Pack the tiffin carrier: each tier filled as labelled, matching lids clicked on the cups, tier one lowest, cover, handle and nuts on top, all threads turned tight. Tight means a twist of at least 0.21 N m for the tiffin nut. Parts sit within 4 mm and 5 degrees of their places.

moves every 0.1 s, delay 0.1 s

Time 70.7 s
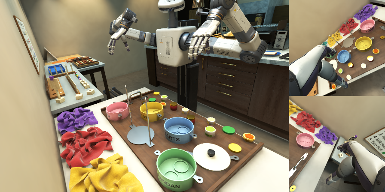C526 R458537496500600500416500446096t515488623i521606624m504606625r487607622l472604602e442507582 L559538419500600500584500554096t515512623i521394624m504394625r487393622l472396602e636548446

hold
B500504498
B500514494
B500528488
B500541482
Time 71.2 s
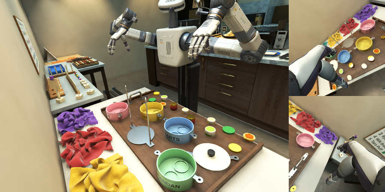C526 R459537495500600499415500447096t515488623i521606624m504606625r487607622l472604602e443507581 L559537417500600500585500553096t515512623i521394624m504394625r487393622l472396602e636548443

B499552476
B498559473
B497564472
B496563472
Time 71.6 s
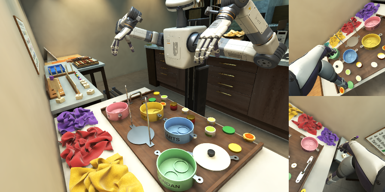C526 R467537483500600500412500453096t515488623i521606624m504606625r487607622l472604602e455507572 L561538398500600500588500547096t515512623i521394624m504394625r487393622l472396602e639548422

B495560473
B494553476
B494544480
B496531485
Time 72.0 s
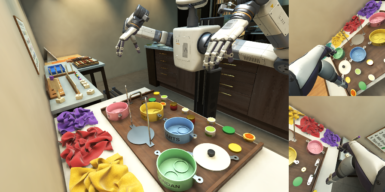C526 R476537470500600500409500460096t515488623i521606624m504606625r487607622l472604602e471507560 L564538379500600500591500541096t515512623i521394624m504394625r487393622l472396602e643548396

B498513492
hold
hold
hold
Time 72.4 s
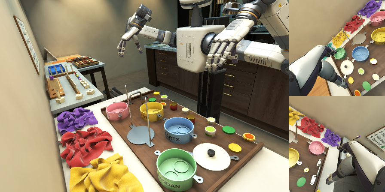C526 R478537469500600500408500462096t515488623i521606624m504606625r487607622l472604602e477507557 L563538375500600500592500539096t515512623i521394624m504394625r487393622l472396602e644548388

hold
hold
hold
hold
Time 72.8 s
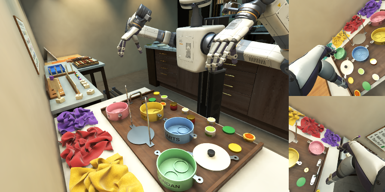C526 R478537468500600500408500461096t515488623i521606624m504606625r487607622l472604602e477507557 L564538375500600500592500539096t515512623i521394624m504394625r487393622l472396602e644548388

hold
R500501499
R502503497499499498500
R503507496498498496500
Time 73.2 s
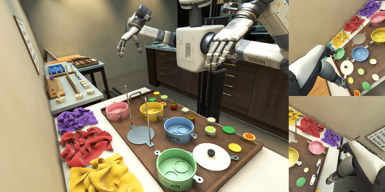C526 R478537469500600500408500461096t515488623i521606624m504606625r487607622l472604602e477507557 L563538375500600500592500539096t515512623i521394624m504394625r487393622l472396602e644548388

R504510496496497493500
R505514495494496491500
R507517493492495489500
R510519491491494487500
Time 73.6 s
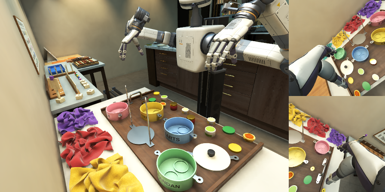C526 R480542466510599494410507457096t515488623i521606624m504606625r487607622l472604602e475511558 L563538375500600500592500539096t515512623i521394624m504394625r487393622l472396602e644548388

R514520489489494484500
R517520488487494480500
R522519487484495477500e494536514
R528514486481495472500e496536515
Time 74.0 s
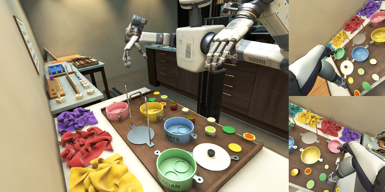C526 R487549462534592482417520448096t515488623i521606624m504606625r487607622l472604602e472522561 L563538375500600500592500539096t515512623i521394624m504394625r487393622l472396602e644548388

R534506485479497467500e498536515
R538494484478500462500e499537514 L501500500e499499500
R540481484478503456500e501534512
R541466485479505450500e502530509
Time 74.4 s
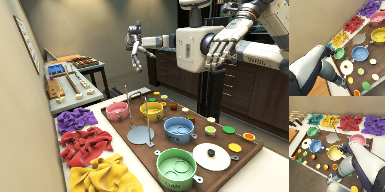C526 R502549455570560462432540438096t515488623i521606624m504606625r487607622l472604602e471537567 L563538375500600500592500539096t515512623i521394624m504394625r487393622l472396602e643548388

R536454488482506444500e502525507
R528444490485507438500e502522504
R514437492489507434500e502519502
R500436494492507431500e502516501
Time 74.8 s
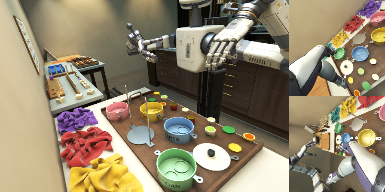C526 R515528450585487449468565431096t515488623i521606624m504606625r487607622l472604602e472547569 L564538375500600500592500539096t515512623i521394624m504394625r487393622l472396602e644548388

R486442497496506428500e503518498
R473452498499504428500e503517498
R461464497502503426500e503516497
R452480496504503425500e503515497
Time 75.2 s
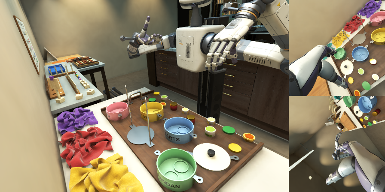C526 R507504449535424445529565430096t515488623i521606624m504606625r487607622l472604602e473553569 L564538375500600500592500539096t515512623i521394624m504394625r487393622l472396602e644548388

R448497495506502425500e503516497
R449514495507502427500e503514498
R453531494509502429500e504515497
R460544496510503431500
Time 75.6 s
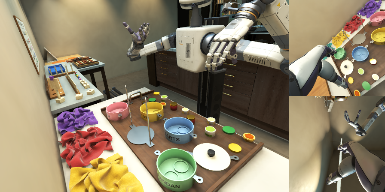C526 R484505446456437436572518433096t515488623i521606624m504606625r487607622l472604602e474558569 L564538375500600500592500539096t515512623i521394624m504394625r487393622l472396602e644548388

R469556497511504433500
R480564500513505435500
R492569502515505439500
R503569506517505444500
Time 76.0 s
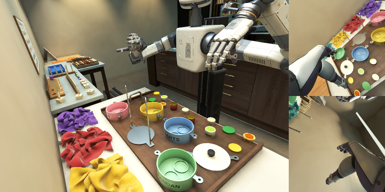C526 R472529445425507434561468427096t515488623i521606624m504606625r487607622l472604602e475564568 L564538375500600500592500539096t515512623i521394624m504394625r487393622l472396602e644548388

R512568510518505449500
R520565515519506454500
R526559518520506459500
R530554521522505463500
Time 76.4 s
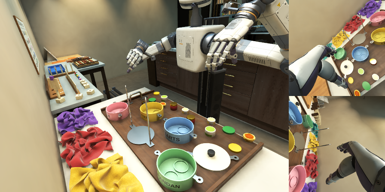C526 R477558450446567449528458414096t515488623i521606624m504606625r487607622l472604602e477567568 L564538375500600500592500539096t515512623i521394624m504394625r487393622l472396602e644548388

R531546523521504469500e502506498
R530539524521503473500e502506498
R529532524519502477500
R525526523517502481500
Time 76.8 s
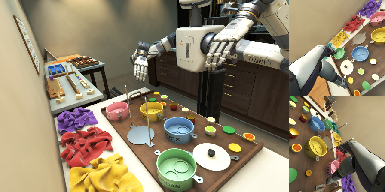C526 R490577460478594475510477403096t515488623i521606624m504606625r487607622l472604602e478570568 L564538375500600500592500539096t515512623i521394624m504394625r487393622l472396602e644548388

R523521521515501485500
R518515517512501489500
R514511514510500491500
R510507510507500494500
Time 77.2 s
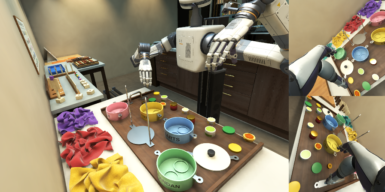C526 R499585469496600494505495400096t515488623i521606624m504606625r487607622l472604602e478571568 L564538375500600500592500539096t515512623i521394624m504394625r487393622l472396602e644548388

R505504506504500496500
hold
hold
hold
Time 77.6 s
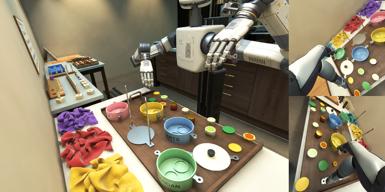C526 R501586471500600500505500400096t515488623i521606624m504606625r487607622l472604602e478571568 L564538375500600500592500539096t515512623i521394624m504394625r487393622l472396602e644548388

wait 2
Rm500498500
Ri498500500m500481499r500489501l500498501
Ri496500500m500456485r500458494l502476507
Ri495500500m502444462r502436467l506446496
Ri496500500m502457456r503447447l507438469
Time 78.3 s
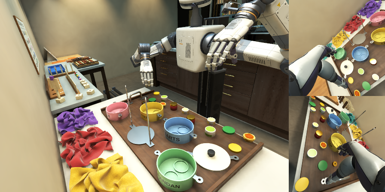C526 R501586471500600500505500400087t515488623i518605624m504575619r487580621l473591607e478571568 L564538375500600500592500539096t515512623i521394624m504394625r487393622l472396602e644548388

Rm502480467r502475452l504460454
Rl502486464
Rm500498493r500500493l501500484
Rm500500495r500500498l501500497
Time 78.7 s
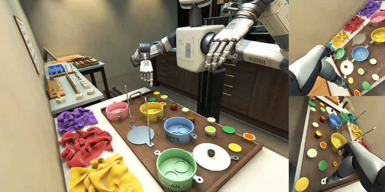C526 R501586471500600500505500400072t515488623i515605624m506543578r490540568l478539565e478571568 L564538375500600500592500539096t515512623i521394624m504394625r487393622l472396602e644548388

Rl501500498 Lm500502500
Rr500500499l500500498 Li498500500m500519499r500511501l500502501
Li496500500m500544485r500542494l502524507
Rl500500498 Li495500500m502556462r502564467l506554496
